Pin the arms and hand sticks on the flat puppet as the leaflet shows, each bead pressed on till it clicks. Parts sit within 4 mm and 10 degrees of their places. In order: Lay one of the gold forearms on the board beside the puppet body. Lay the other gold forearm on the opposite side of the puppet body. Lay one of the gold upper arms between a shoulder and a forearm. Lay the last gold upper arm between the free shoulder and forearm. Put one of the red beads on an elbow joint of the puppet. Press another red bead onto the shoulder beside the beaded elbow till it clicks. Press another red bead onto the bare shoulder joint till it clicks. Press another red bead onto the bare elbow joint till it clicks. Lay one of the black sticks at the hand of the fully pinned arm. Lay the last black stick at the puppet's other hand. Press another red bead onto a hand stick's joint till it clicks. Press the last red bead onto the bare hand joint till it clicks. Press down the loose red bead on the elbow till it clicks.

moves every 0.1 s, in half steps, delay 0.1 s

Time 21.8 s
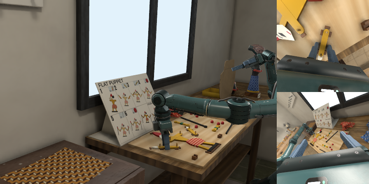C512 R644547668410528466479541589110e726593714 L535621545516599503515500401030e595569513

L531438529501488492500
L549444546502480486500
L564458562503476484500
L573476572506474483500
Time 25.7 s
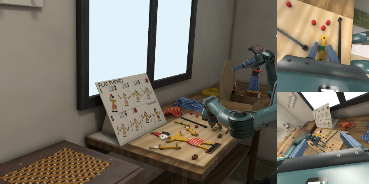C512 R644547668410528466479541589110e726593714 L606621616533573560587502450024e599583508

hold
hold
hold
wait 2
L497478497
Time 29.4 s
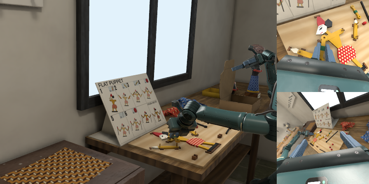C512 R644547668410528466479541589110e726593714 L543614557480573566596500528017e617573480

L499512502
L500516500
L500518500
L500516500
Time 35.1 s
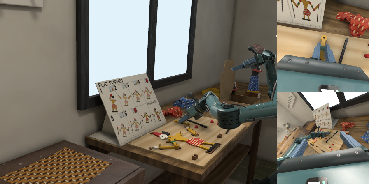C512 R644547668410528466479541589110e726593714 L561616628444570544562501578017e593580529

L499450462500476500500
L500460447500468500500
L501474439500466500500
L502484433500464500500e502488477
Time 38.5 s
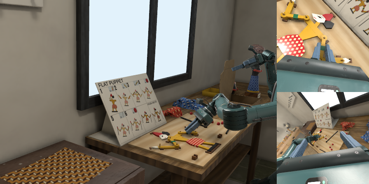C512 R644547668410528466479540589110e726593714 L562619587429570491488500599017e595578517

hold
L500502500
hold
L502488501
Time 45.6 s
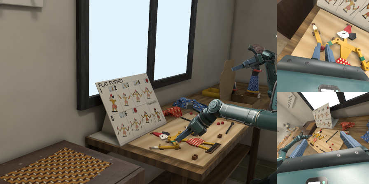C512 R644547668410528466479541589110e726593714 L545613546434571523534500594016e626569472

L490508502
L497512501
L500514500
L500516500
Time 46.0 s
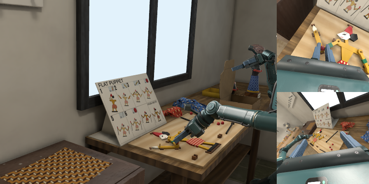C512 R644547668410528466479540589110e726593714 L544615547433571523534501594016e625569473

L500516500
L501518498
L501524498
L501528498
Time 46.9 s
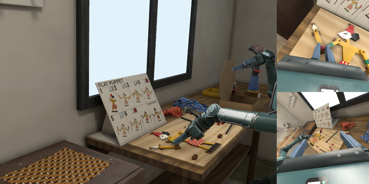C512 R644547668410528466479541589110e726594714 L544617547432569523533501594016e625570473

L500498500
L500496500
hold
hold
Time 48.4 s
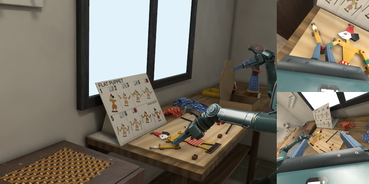C512 R644547668410528466479541589110e726593714 L544617547432569523533501594020e625570473

hold
L499496502
L501478503
L507458510500500500504
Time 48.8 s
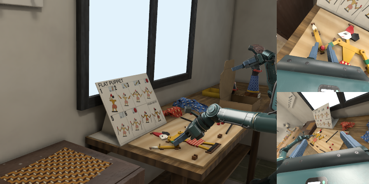C512 R644547668410528466479541589110e726593714 L544616547432569523533501594029e625569473

L521450531500502500500
L538454557500504500500
L550466573500506500500
L555480582500506500500e459498532
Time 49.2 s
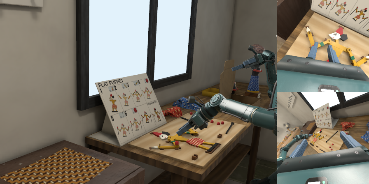C512 R644547668410528466479541589110e726593714 L549607555432569525535501594033e623569475

L557492587501506498500
L561498589501506498500
L561500589498508499500
L561500589498508499500
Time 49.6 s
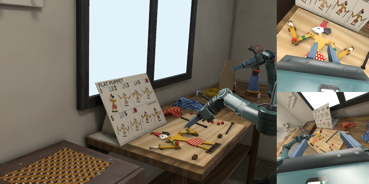C512 R644547668410528466479540589110e726593714 L562605574434570528539500592033e613569483

L561500589500506500500e444504576
L559500588501506498500e447500584
L559500588501508498500e452500588
L559500588500508500500
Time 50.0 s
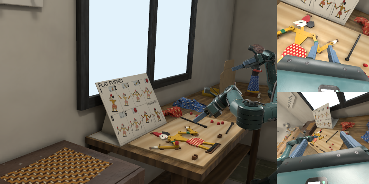C512 R644547668410528466479540589110e726593714 L576605595436570531544500590033e599571504

L559500588500506500500
L559500588500506500500
L559502588501506498500
L559502588501508498500
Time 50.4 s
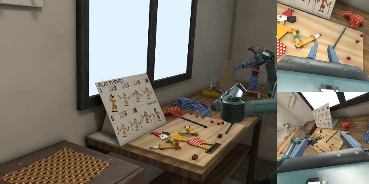C512 R644547668410528466479540589110e726593714 L589605614438570534548500588033e592572527

L561502589500508500500e497498613
L560508586500506500500e504496609
L555516582500506500500
L549526572501506498500
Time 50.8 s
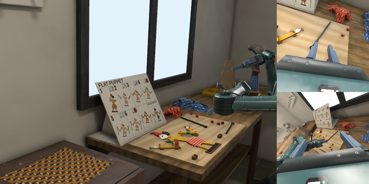C512 R644547668410528466479541589110e726593714 L601607633440571537552500585033e593573550

L534530551501506498500
L521534527500504500500
L508522510
L503508503
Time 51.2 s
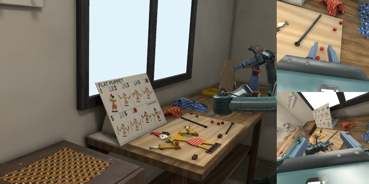C512 R644547668410528466479540589110e726593714 L606613640441571538554500584033e595576557

hold
hold
hold
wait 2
L497514503
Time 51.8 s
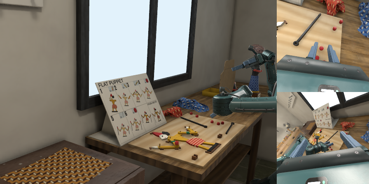C512 R644547668410528466479541589110e726593714 L606613640441571539555500584033e595576557

L493526506
L494532504
L497526503
L497522501
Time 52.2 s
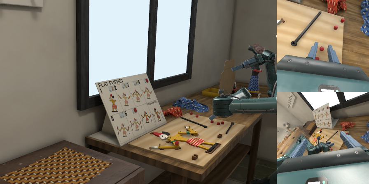C512 R644547668410528466479541589110e726593714 L605618641441571539555500584033e595579557

L498514499
L500506500
hold
L500500500500500500467
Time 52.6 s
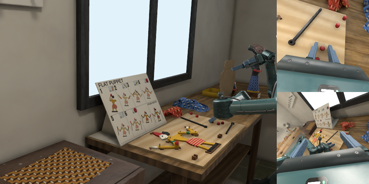C512 R644547668410528466479541589110e726593714 L605621641441571539555500584033e595580557

L500500500
hold
hold
hold
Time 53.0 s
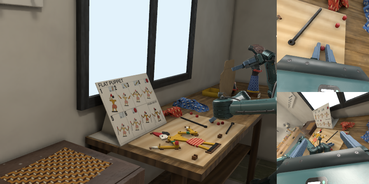C512 R644547668410528466479541589110e726593714 L605621641441571539555500584016e595580557

hold
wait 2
L499478497
L493456492
L477442474
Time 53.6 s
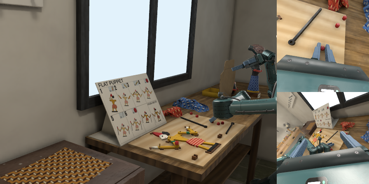C512 R644547668410528466479541589110e726593714 L605618641441571539555500584016e595578556

L461446454500498500500
L448458435500496500500
L440476425500496500500e490480406
L433488419500496500500e496486393
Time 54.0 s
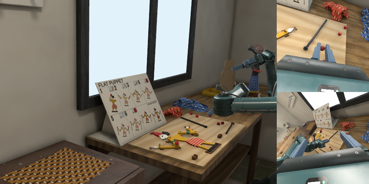C512 R644547668410528466479541589110e726593714 L596608630440571538553500585016e592573541

L434496418500496500500e504490394
L434502418500494500500e511498393
L433500419e519498394
L433500419500496500500e525492400
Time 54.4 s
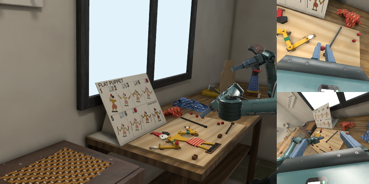C512 R644547668410528466479541589110e726594714 L584607614439570536551500586016e593572523

L434502418500494500500
L432500417
L431500419500496500500
L433500419500494500500
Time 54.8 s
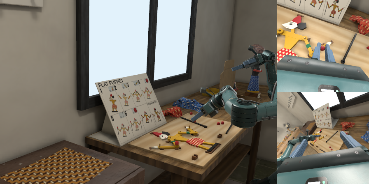C512 R644547668410528466479541589110e726593714 L568607595438570534548500588016e602571498

L433500419
L431502419500496500500
L433506419500496500500e539492452
L438512424500496500500e533488460
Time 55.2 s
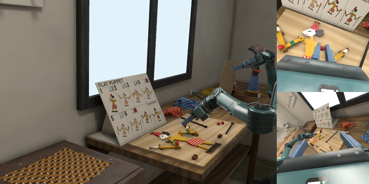C512 R644547668410528466479541589110e726593714 L553607577437571532545500589016e610570486

L443518431500496500500e527492470
L459524449500496500500e519508482
L475526469e511510490
L489520486e504502495
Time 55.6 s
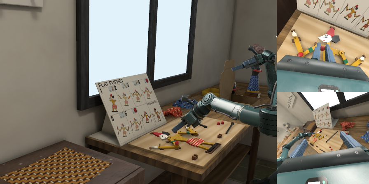C512 R644547668410528466479541589110e726593714 L543611564436571531543499590016e615570481

hold
hold
hold
hold
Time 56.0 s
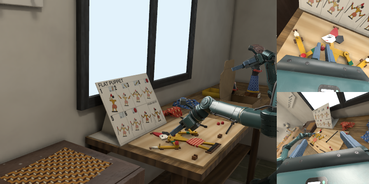C512 R644547668410528466479541589110e726593714 L542613563436571530543500590016e615570481

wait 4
L491500505
L485502509
L482506510
L488508508
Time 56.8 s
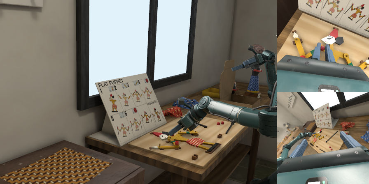C512 R644547668410528466479541589110e726593714 L540613564436571530543500590016e614570482

L492510503
L497510501499500502500
L500512500
L502514501
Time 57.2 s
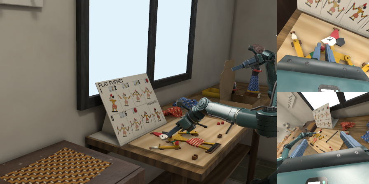C512 R644547668410528466479540589110e726593714 L539616565436570530543500591016e613571484

L500518500
L500522500
L500526500
L501530498
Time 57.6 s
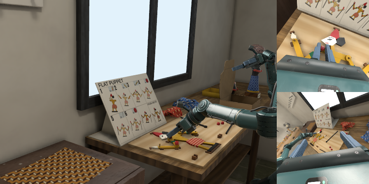C512 R644547668410528466479540589110e726594713 L539616565434569530543501590016e613572484

L503530499
hold
hold
L500512500499500497500
L500502500500500500500
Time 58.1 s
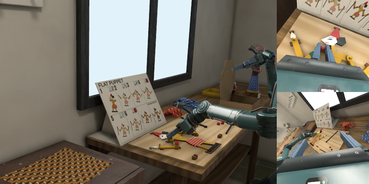C512 R644547668410528466479540589110e726594714 L538617565434568531543501590016e613572484

L500498500
L500496500
hold
hold
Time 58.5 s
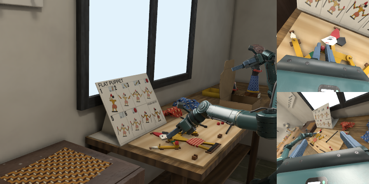C512 R644547668410528466479540589110e726593714 L539617565434569531543501590016e613572483

hold
hold
hold
hold
hold
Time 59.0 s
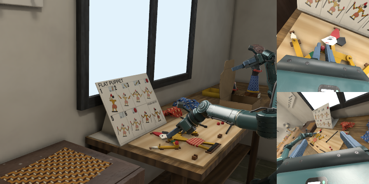C512 R644547668410528466479540589110e726593714 L538617565434568531543501590016e613572483

L500502500
L500504500
hold
L500502500500500500513
hold
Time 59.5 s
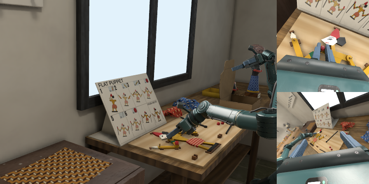C512 R644547668410528466479541589110e726593714 L538617565434568531543501590016e613572483

hold
hold
L502498501
L503478503
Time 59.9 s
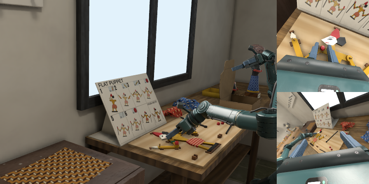C512 R644547668410528466479541589110e726593714 L538617565434568531543501590029e613572483

L506458511500500500504
L516448533500502500500
L530454560
L543466581500504500500e464490541
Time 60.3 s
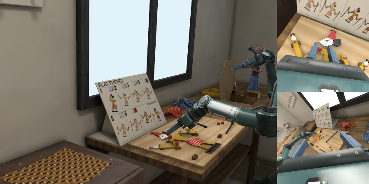C512 R644547667410528466479540589110e726593714 L540610568434568531543501590033e612571484

L546480589500504500500
L549490592500504500500
L550498595500504500500
L550500595500504500500
